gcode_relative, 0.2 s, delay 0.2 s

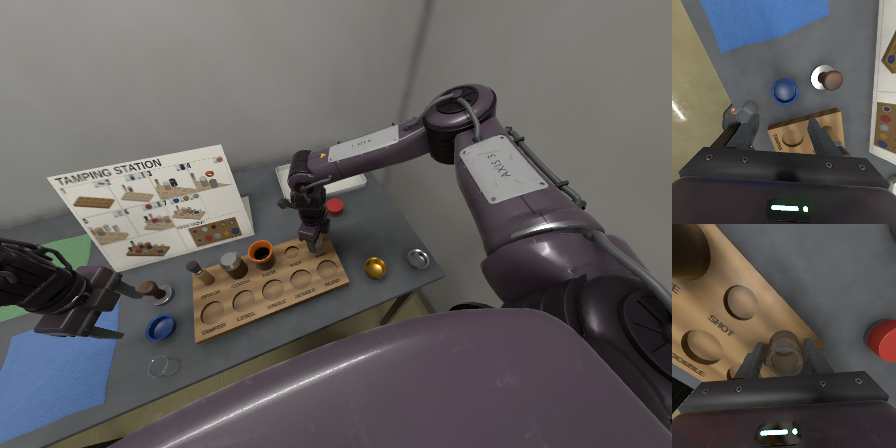R 491 -98 51, 0 0 -100, 79 -61 0, 56. L 394 347 162, 0 0 -100, 94 -35 0, 70. Base. Camera 124 -24 657, 54 -21 -81, -36 -93 0

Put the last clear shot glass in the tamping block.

T1 G91 G1 X0.5 Y-0.5 Z17.2
T2 G91 G1 X-16.7 Y-1.5 Z-5.9 A-0.1 B0.1 C3.9 S69.7
